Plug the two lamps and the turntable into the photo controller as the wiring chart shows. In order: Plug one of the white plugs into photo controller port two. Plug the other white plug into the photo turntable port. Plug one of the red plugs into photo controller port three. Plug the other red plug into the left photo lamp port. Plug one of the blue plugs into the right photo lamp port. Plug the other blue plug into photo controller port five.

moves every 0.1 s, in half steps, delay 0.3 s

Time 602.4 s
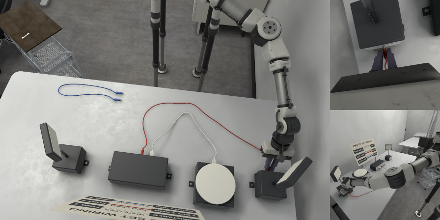C563 R609764313494588453401500513011e595678424

hold
R497498499508500500500
R498498494516500497500
R497498490512500498500
R495498485
R496500480
R495500478
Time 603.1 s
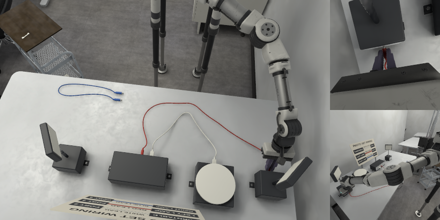C563 R609763313495592460401500512010e593677420

R496500480
hold
hold
R498500494
R501500502
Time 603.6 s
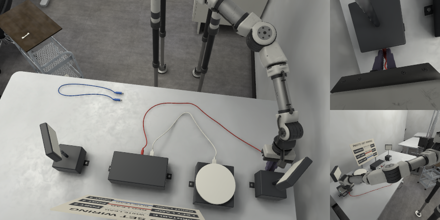C563 R609763312495592462401500513010e590678417

R501500504
hold
hold
R499500498
R498500494500500500516
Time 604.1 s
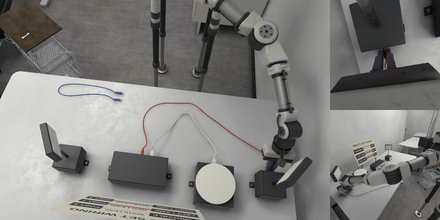C563 R609763312495591460401500513010e591678418

hold
hold
hold
hold
hold
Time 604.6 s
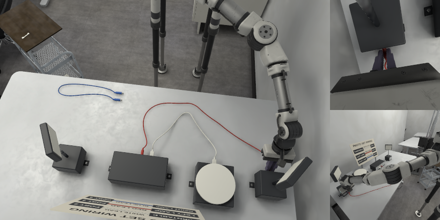C563 R609763312495592460401500512010e591678418

R498498501
R500486508e513480509
R504474520
R504468528
R502470527
